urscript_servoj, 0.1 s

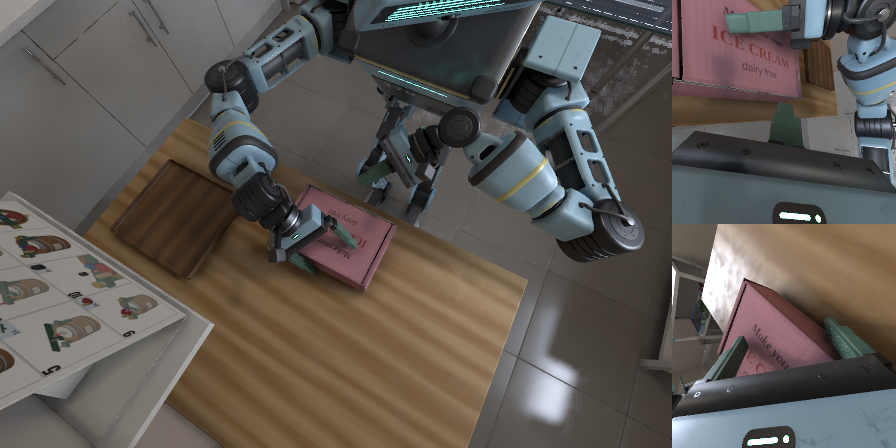R joints 125 21 -83 75 -65 63 4, 608 22 57, 0 68 -74, 70 -53 -48, 107. L joints 120 39 -70 141 -126 70 104, 441 15 125, 57 -62 -54, -25 -76 60, 0. Torso joints 294. Base. Camera 739 159 717, -28 -23 -93, -50 86 -6
servoj([2.1771, 0.3748, -1.4570, 1.3103, -1.1263, 1.0968, 0.0740]) # right
rq_move(6) # right
servoj([2.0968, 0.6826, -1.2185, 2.4583, -2.1924, 1.2238, 1.8153]) # left
rq_move(255) # left
set_torso([0.294])
set_base([0.000, 0.000, 0.0000])

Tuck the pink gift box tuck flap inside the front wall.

servoj([2.1788, 0.3732, -1.4631, 1.3094, -1.1359, 1.0931, 0.0784]) # right
rq_move(7) # right
servoj([2.0968, 0.6838, -1.2178, 2.4556, -2.1897, 1.2217, 1.8121]) # left
rq_move(253) # left
